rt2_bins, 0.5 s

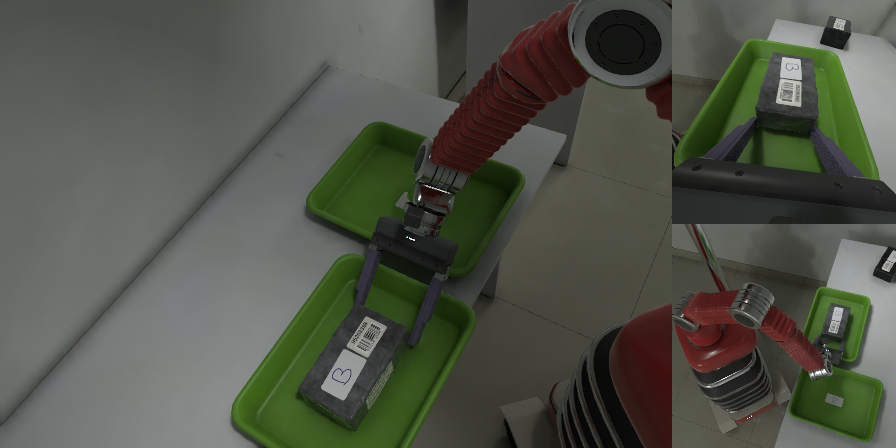R 293 494 28, -53 53 -66, 71 71 0, 99. Camera -152 531 894, 61 0 -79, -20 -97 -16

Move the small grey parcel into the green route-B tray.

0 144 115 183 128 129 95 77
